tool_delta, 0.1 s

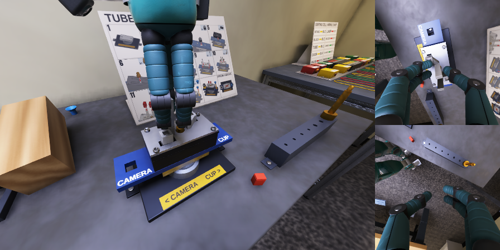R 329 -40 135, 1 100 0, 53 0 85, 22, tips 0 -20 145, 12 19 146, -12 20 147. L -23 95 156, -1 100 -1, -21 0 98, 21, tips 0 20 146, 12 -18 146, -12 -19 147. Base. Head 0 38. Camera 234, 0 61 79, 100 0 0

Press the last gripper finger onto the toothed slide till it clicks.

R500501501t500501500i500500500m500500500 L499501508499499500501t500501500i500499500m500500500 B500500500
